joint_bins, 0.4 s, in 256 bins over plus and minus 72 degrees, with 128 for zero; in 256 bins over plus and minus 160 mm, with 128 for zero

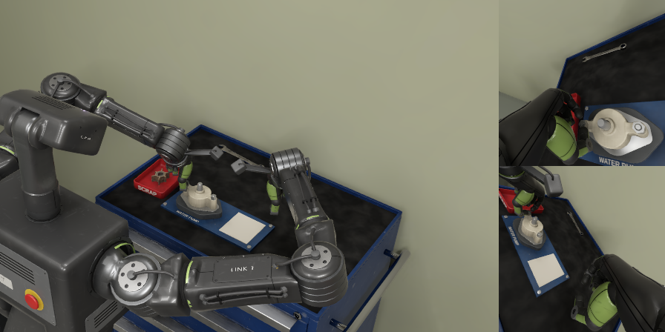R joints 120 62 -110 110 95 -57 18, 487 -233 1102, -1 0 -100, 86 51 -1, 10, tips 17 29 107, 18 64 108, 6 44 74, -10 40 66, -21 39 60. L joints 104 16 -105 99 67 -91 114, 513 46 1019, 0 0 -100, -87 -50 0, 8, tips 18 -31 106, 18 -63 107, 6 -43 74, -10 -40 65, -22 -39 59. Torso joints 449. Base. Camera -595 -804 2111, 69 41 -59, 55 -84 6

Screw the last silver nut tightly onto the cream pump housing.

128 128 128 128 128 128 129 25 128 128 128 128 128 128 128 128 128 128 128 128 128 128 128 127 112 127 103 148 107 164 2 128 124 126 129 132 126 128 128 128 128 128 128 128 128 128 128 128 128 128
